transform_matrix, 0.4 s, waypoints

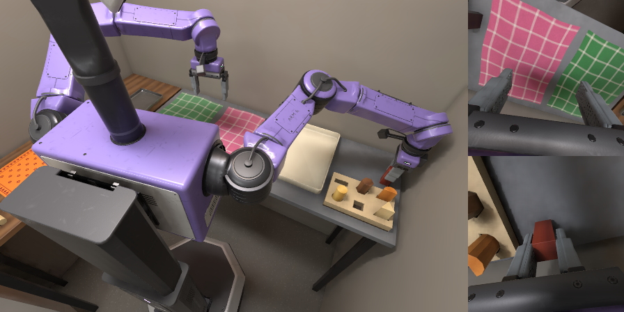R 390 -667 55, 1 0 -100, 97 -25 1, 31. L 424 -18 233, 0 0 -100, 0 100 0, 94. Base. Camera -206 -308 693, 62 21 -76, 30 -95 -2
right matrix: 0.251 0.968 0.008 0.390 0.968 -0.251 -0.002 -0.667 0.000 0.009 -1.000 0.055; gripper: 0.031
left matrix: -1.000 -0.001 0.001 0.424 -0.001 1.000 0.001 -0.018 -0.001 0.001 -1.000 0.233; gripper: 0.094
base: 0.000 0.000 0.000

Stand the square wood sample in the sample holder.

right matrix: 0.251 0.968 0.008 0.379 0.968 -0.251 -0.002 -0.659 0.000 0.008 -1.000 0.154; gripper: 0.021
left matrix: -1.000 -0.001 0.002 0.424 -0.001 1.000 0.000 -0.018 -0.002 0.000 -1.000 0.233
